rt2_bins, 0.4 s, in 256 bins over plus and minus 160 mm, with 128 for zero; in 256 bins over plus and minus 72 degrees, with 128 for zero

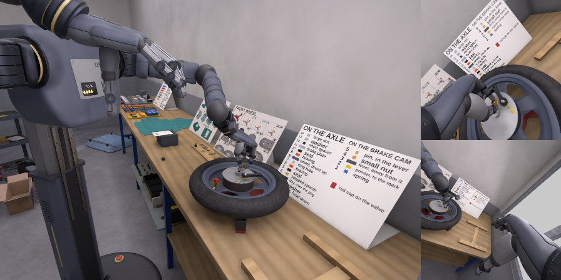R 470 -241 459, 21 15 -97, 79 55 26, 96, tips 15 -11 124, 21 103 125, 4 105 126, -13 105 122, -28 103 103. L 582 173 169, 0 0 -100, -84 -55 0, 2, tips 15 -34 124, 16 -58 125, 7 -45 62, -10 -42 56, -22 -42 51. Base. Camera 694 -568 523, -29 89 -34, 95 32 2

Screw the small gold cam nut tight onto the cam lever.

0 128 128 128 128 128 128 0 128 128 128 128 128 128 128 128 128 128 128 128 128 128 128 129 126 127 128 128 128 254 128 128 128 128 128 128 128 128 128 128 128 128 128 128 128 128 128 128
